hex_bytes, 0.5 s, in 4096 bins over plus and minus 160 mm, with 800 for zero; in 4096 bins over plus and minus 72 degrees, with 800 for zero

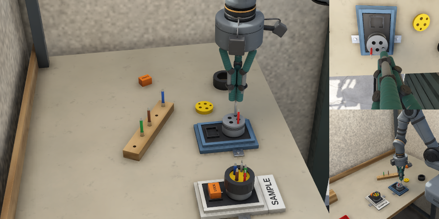R 135 705 1025, 0 100 0, -76 0 65, 3. Camera 1677, -2 59 81, 100 4 0

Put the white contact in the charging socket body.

7FF7FB962800800800FFE
